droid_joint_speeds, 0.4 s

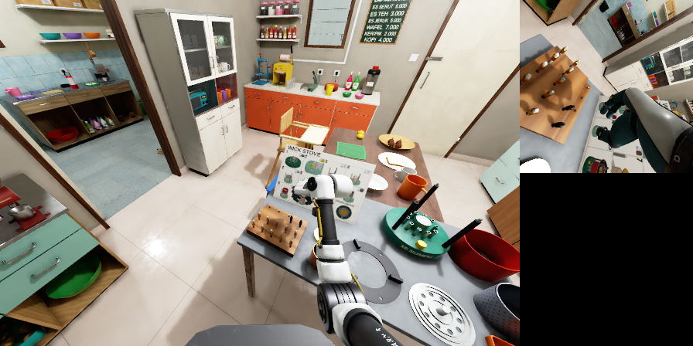R joints 28 2 95 23 -84 -54, 581 -195 158, 28 -17 -95, 60 80 3, 25, tips 15 27 124, 24 67 125, 6 67 125, -10 40 66, -21 39 60. Torso joints 413. Base. Head -1 39. Camera 81 -4 727, 77 -1 -64, -2 -100 0

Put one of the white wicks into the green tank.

[0.06, -0.32, -0.29, -0.17, 0.10, -0.50, 0.74, 0.000, 0.000, 0.000, 0.000, 0.000, 0.000, 0.000, 0.000, 0.000, 0.000, 0.000, 0.000, 0.000, 0.000, 0.000, 0.000, 0.000, 0.000, 0.000, 0.00, 0.00]
